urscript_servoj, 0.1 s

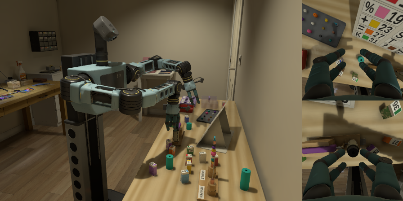R joints 82 -4 -87 79 -98 92 -16, 408 114 96, 0 0 -100, 16 -99 0, 33, tips 19 -24 131, 19 24 131, -19 24 131, -19 -24 131. L joints -12 96 17 124 -100 80 -31, 442 387 171, 32 13 -94, 38 -93 0, 33, tips 19 25 131, 19 -25 131, -19 -25 131, -19 25 131. Torso joints 656. Base. Camera 826 -926 575, -45 85 -28, 89 46 -1
servoj([1.4379, -0.0781, -1.5158, 1.3732, -1.7190, 1.6026, -0.2825]) # right
rq_move(181) # right
set_thumb([0.019, -0.024, 0.131]) # right
set_index([0.019, 0.024, 0.131]) # right
set_middle([-0.019, 0.024, 0.131]) # right
set_ring([-0.019, -0.024, 0.131]) # right
servoj([-0.2121, 1.6694, 0.2883, 2.1585, -1.7537, 1.3912, -0.5449]) # left
rq_move(179) # left
set_thumb([0.019, 0.025, 0.131]) # left
set_index([0.019, -0.025, 0.131]) # left
set_middle([-0.019, -0.025, 0.131]) # left
set_ring([-0.019, 0.025, 0.131]) # left
set_torso([0.656])
set_base([0.000, 0.000, 0.0000])

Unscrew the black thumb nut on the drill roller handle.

servoj([1.4239, -0.1220, -1.4981, 1.3155, -1.7394, 1.6143, 0.3205]) # right
set_index([0.019, -0.025, 0.132]) # left
set_middle([-0.019, -0.025, 0.132]) # left
set_ring([-0.019, 0.025, 0.132]) # left
